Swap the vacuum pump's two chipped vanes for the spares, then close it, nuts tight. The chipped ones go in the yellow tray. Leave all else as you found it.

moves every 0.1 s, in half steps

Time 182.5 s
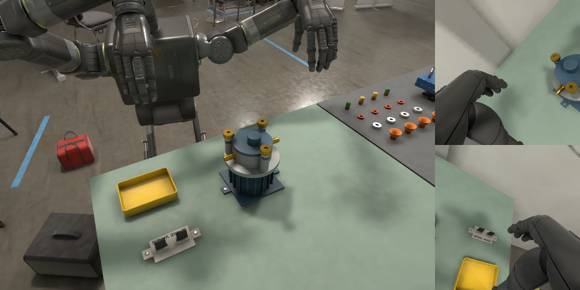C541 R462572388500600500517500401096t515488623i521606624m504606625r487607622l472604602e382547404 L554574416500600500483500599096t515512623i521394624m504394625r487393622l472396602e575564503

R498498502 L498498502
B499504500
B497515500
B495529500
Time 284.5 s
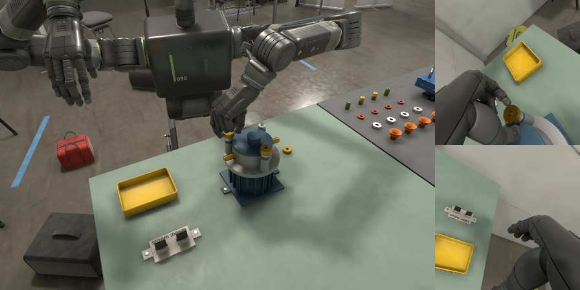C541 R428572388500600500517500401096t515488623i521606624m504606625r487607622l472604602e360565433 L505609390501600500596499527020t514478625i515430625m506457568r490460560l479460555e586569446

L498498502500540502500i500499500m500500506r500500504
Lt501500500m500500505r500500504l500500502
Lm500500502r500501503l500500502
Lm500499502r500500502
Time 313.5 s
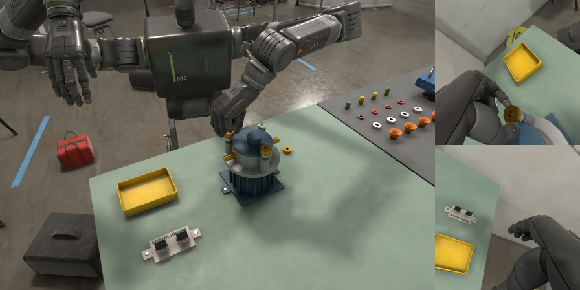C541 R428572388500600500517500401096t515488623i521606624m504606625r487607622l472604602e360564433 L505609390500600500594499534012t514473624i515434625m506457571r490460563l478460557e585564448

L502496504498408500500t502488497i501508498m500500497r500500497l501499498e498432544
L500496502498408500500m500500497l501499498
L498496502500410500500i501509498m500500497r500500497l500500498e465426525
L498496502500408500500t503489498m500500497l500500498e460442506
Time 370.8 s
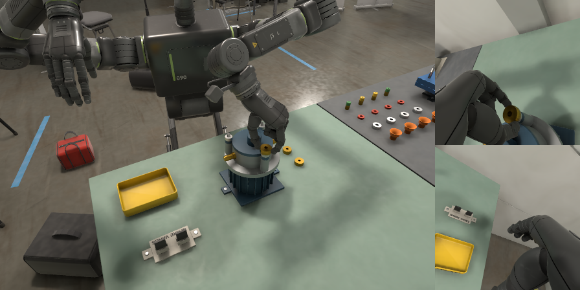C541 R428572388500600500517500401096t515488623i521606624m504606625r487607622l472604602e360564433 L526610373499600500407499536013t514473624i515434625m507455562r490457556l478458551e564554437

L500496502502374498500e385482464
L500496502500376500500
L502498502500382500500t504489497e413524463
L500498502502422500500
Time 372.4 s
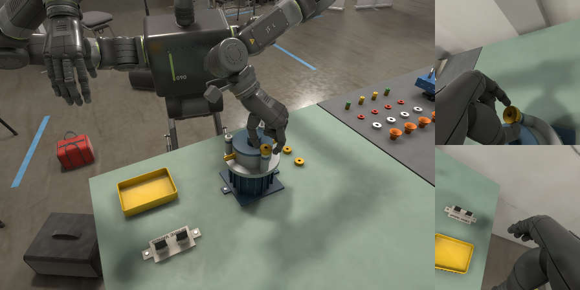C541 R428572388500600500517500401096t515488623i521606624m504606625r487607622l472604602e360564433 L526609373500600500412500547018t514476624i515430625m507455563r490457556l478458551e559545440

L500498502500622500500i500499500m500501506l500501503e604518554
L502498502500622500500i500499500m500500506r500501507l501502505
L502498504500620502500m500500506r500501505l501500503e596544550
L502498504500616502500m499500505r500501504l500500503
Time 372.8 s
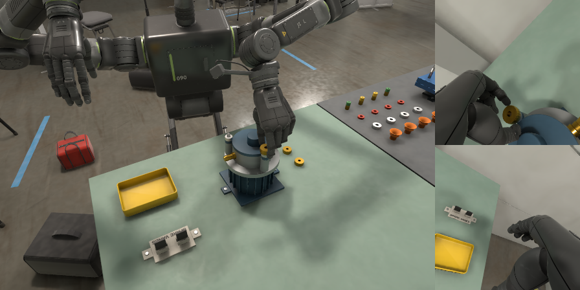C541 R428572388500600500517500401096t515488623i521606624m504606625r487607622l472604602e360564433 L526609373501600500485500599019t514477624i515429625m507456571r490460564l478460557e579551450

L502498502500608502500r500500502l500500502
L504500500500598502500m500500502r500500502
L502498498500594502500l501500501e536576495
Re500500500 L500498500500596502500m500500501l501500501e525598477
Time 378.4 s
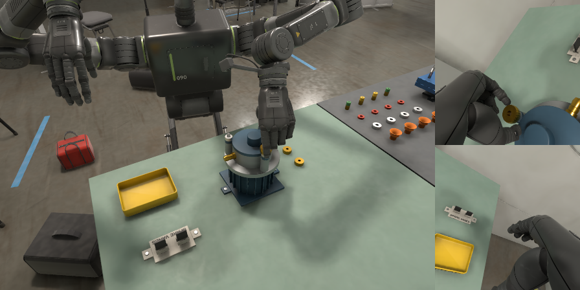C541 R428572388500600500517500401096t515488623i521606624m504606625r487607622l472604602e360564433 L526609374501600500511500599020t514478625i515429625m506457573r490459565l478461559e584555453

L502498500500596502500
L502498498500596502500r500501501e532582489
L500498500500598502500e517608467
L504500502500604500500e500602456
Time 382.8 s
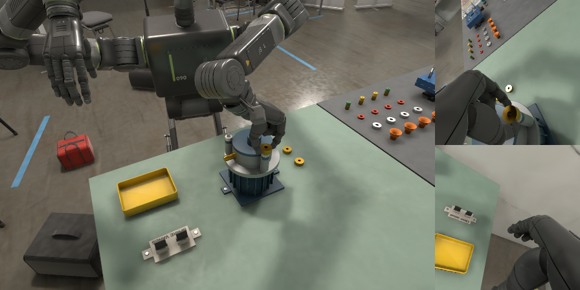C541 R428572388500600500517500401096t515488623i521606624m504606625r487607622l472604602e360564433 L526609373500600500408500460014t514473625i515433626m507455563r490457556l478458551e541553430

L502498502500596500500t500502500i501499500
L500498504500618500500i501498500e570460547
L500496504502622500500t499502499i500497500
L500496504500624500500t500502499e592482554
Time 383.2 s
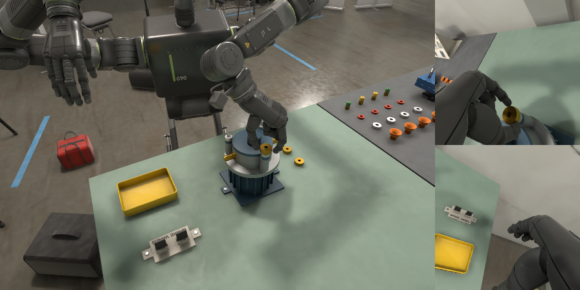C541 R428572388500600500517500401096t515488623i521606624m504606625r487607622l472604602e360564433 L526609373500600500407500537018t514476624i516430626m507455563r490457556l478458551e554546438

L500498504500624500500
L500498504500624500500i500499500m500501504r500501502l500501501e608516556
L500500504500622500500m500500506r500502506l500501503
L502498502500620502500t501501501m500500506r500501504l501503504e596546548
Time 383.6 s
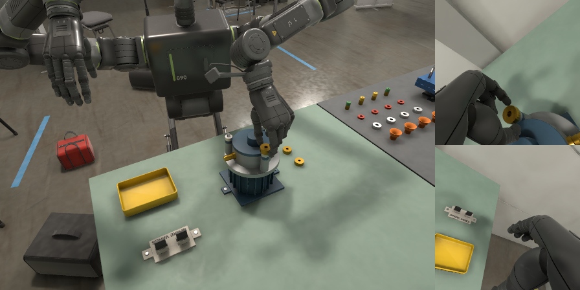C541 R428572388500600500517500401096t515488623i521606624m504606625r487607622l472604602e360564433 L526609373501600500466500594020t514477624i516429626m507456568r490459560l478460553e574548448

L502500502500614502500i499500500m500500506r500503504l501501505
L502498502500606502500m500501505r500502504
L502498502500600500500l500500503
L502498500500598500500e534574493
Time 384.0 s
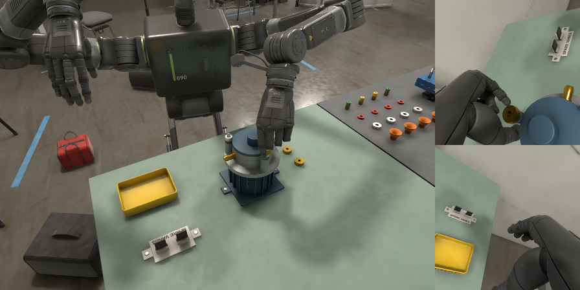C541 R428572388500600500517500401096t515488623i521606624m504606625r487607622l472604602e360564433 L526609373501600499537500593020t515478625i515429626m507457573r490461564l478461558e588559454

Re502500498 L502498498500598502500m499500501r500499502l500500502e525598475
L502500500502600502500e508610458
L504500502502606502500
L502500502500612500500
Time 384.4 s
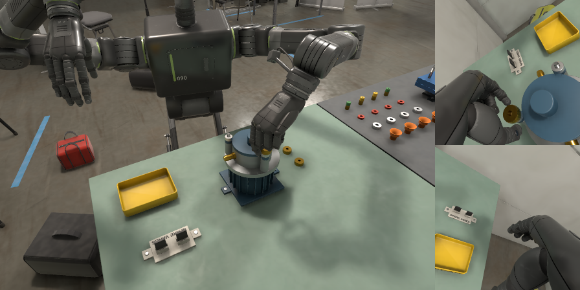C541 R428572388500600500517500401096t515488623i521606624m504606625r487607622l472604602e360564433 L526609373500600500587500548020t515478625i515429626m506457574r490460566l478461559e590578447

L500498502500616500500
L498498502500620500500
L496498502500594500500e424500439
L498498502500550500500
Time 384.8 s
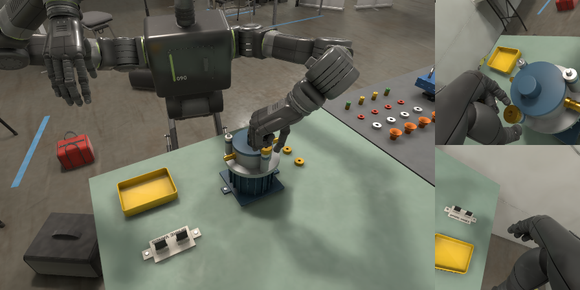C541 R428572388500600500517500401096t515488623i521606624m504606625r487607622l472604602e360564433 L526609373499600500598501481020t515478625i515429626m506457574r490460566l478461560e577582434

hold
hold
hold
L500500502500496500500t500496500i500505500
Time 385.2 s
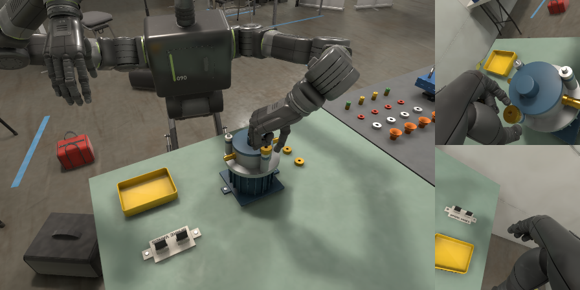C541 R428572388500600500517500401096t515488623i521606624m504606625r487607622l472604602e360564433 L526609373500600500598500479020t515478625i515429626m506457574r490460566l478461560e575581433

L500500502500494500500t500490500i501510500
L500498502500490500500t500497499i500503499
L502498502500482500500t500493498i500506498m500500499r500500499l501500499
L502498502500446500500t501489497i501510497m500500497r500500497l501500497
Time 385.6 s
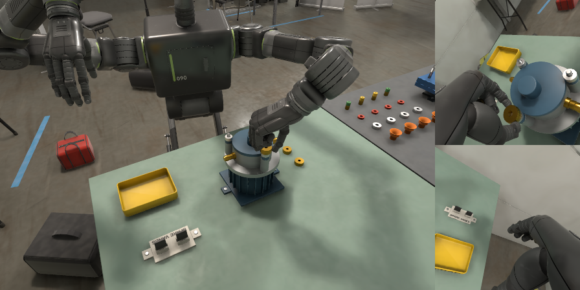C541 R428572388500600500517500401096t515488623i521606624m504606625r487607622l472604602e360564433 L526609373500600500599500489013t515473624i515434625m506457573r490460565l479461559e577581435

L502498502500406500500t501488497i501511497e568492559
L502496504498386500500m500500497r500500497l501500497
L502496504498386500500m500500497r500500497e555466566
L500496504498390502500m500500497l500500498
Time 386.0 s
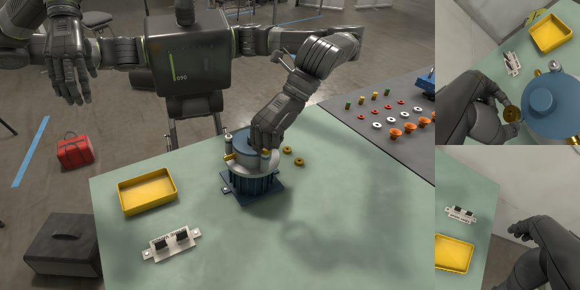C541 R428572388500600500517500401096t515488623i521606624m504606625r487607622l472604602e360564433 L526609373501600500586499551012t514472624i515434625m506457570r490460561l479460556e589578446

L500496502498394502500m500500497r500500497l500500498e519448539
L500496502498398502500
L500496502500400500500t503490498m500500497r500499497l500499498
L498496502500396500500e468442491
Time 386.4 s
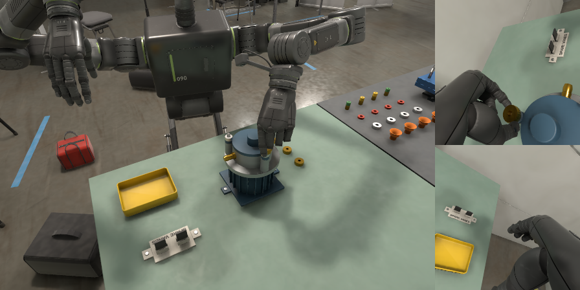C541 R428572388500600500517500401096t515488623i521606624m504606625r487607622l472604602e360564433 L526609373500600500525500597012t514472624i515434625m506457566r490460558l479460553e590569452

L498496502500390500500m500500497l500499498
L500496502500382498500
L500498502500376498500m500499498r500499499l500499499e416452447
L498496502500374498500e398452442
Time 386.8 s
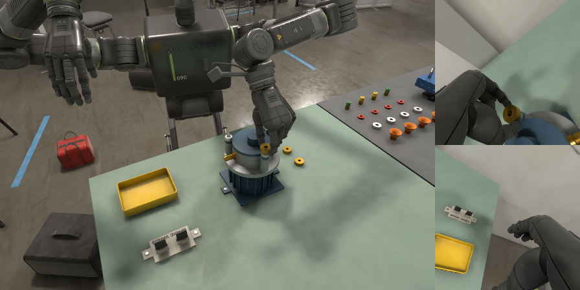C541 R428572388500600500517500401096t515488623i521606624m504606625r487607622l472604602e360564433 L526609373499600500448499586012t514472624i515434625m506456563r490459557l478459551e579559445

L500496502500374498500e388460442
L500498502500374498500m500499500r499498499e386468448
L500496500500374498500e384478451
L500496500502374498500
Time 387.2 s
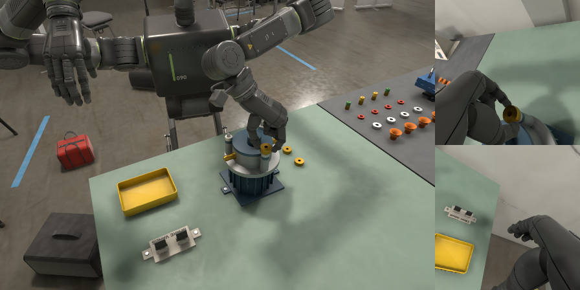C541 R428572388500600500517500401096t515488623i521606624m504606625r487607622l472604602e360564433 L526609373499600499402500518013t514473624i515434625m506455563r490457556l478458551e559552436

L500498502502374500500e398512456
L500498502502380500500e401512466
L500496502500418500500
L500496502500462500500t504489498
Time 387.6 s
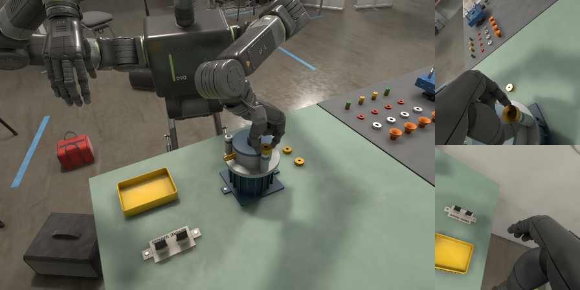C541 R428572388500600500517500401096t515488623i521606624m504606625r487607622l472604602e360564433 L526609373500600499412500453013t514472624i515434625m506455563r490457556l478458551e542554430

hold
hold
hold
L502496502500508500500t502494499i501506499e494490504
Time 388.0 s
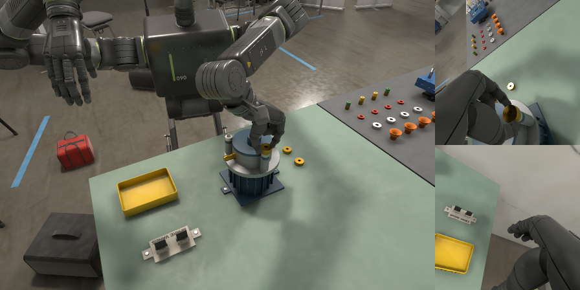C541 R428572388500600500517500401096t515488623i521606624m504606625r487607622l472604602e360564433 L526609373500600500412500452013t514472624i515434625m506455563r490457556l478458551e541554429

L502496502500522500500t500499500i500501500e502486506
L502496502500560500500t500501500i500499500
L502498502500596500500t499502500i500499500
L502498504500618500500t499502500i500499500e568458547
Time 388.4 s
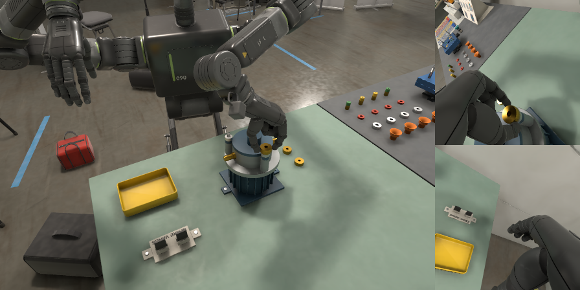C541 R428572388500600500517500401096t515488623i521606624m504606625r487607622l472604602e360564433 L526609373500600500401500486016t515474625i515432625m506455563r490457556l478458551e546549433

L502498504500622500500t499502500i500498500
L502496502500624500500t500503500
L500498502500624500500e600500554
L500498502500624500500m500501505r500501502l500500502
